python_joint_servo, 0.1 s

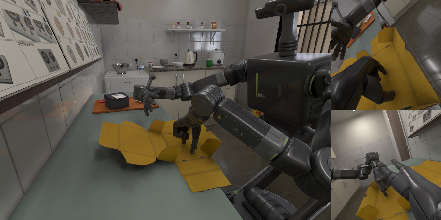R joints 68 35 -46 65 141 -86 -23, 512 -126 934, -65 65 -38, 54 75 38, 49, tips 69 88 85, 35 146 93, 6 157 97, -23 146 95, -49 123 83. L joints 67 28 -49 100 78 -82 -30, 494 41 837, 7 0 -100, -7 100 0, 31, tips 15 -15 125, 15 -79 125, 6 -43 74, -10 -41 66, -22 -39 60. Torso joints 183. Base. Camera 745 562 1169, -29 -90 -33, -95 31 -1
right.servo_j([1.181, 0.620, -0.803, 1.134, 2.467, -1.493, -0.399])
right.gripper.move(0.049)
right.move_thumb(0.069, 0.088, 0.085)
right.move_index(0.035, 0.146, 0.093)
right.move_middle(0.006, 0.157, 0.097)
right.move_ring(-0.023, 0.146, 0.095)
right.move_little(-0.049, 0.123, 0.083)
left.servo_j([1.172, 0.481, -0.852, 1.741, 1.368, -1.436, -0.519])
left.gripper.move(0.031)
left.move_thumb(0.015, -0.015, 0.125)
left.move_index(0.015, -0.079, 0.125)
left.move_middle(0.006, -0.043, 0.074)
left.move_ring(-0.010, -0.041, 0.066)
left.move_little(-0.022, -0.039, 0.060)
torso.move(0.183)
base.move(0.000, 0.000, 0.000)

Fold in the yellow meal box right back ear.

right.servo_j([1.174, 0.614, -0.804, 1.120, 2.463, -1.499, -0.413])
right.move_thumb(0.069, 0.088, 0.087)
right.move_index(0.035, 0.147, 0.093)
right.move_middle(0.006, 0.157, 0.098)
right.move_ring(-0.023, 0.148, 0.093)
right.move_little(-0.049, 0.124, 0.082)
left.servo_j([1.160, 0.483, -0.854, 1.737, 1.365, -1.426, -0.530])
left.move_thumb(0.014, -0.016, 0.124)
left.move_index(0.015, -0.080, 0.125)
left.move_middle(0.006, -0.043, 0.075)
left.move_little(-0.021, -0.039, 0.060)
